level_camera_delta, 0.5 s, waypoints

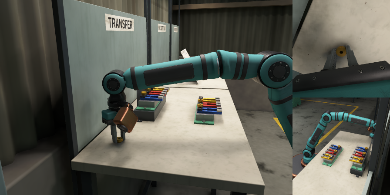R -114 391 841, 1 100 0, 80 0 61, 26. Base. Camera 406, 0 26 97, 100 2 0

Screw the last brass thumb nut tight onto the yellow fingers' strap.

R528475527500501500475 B500500500
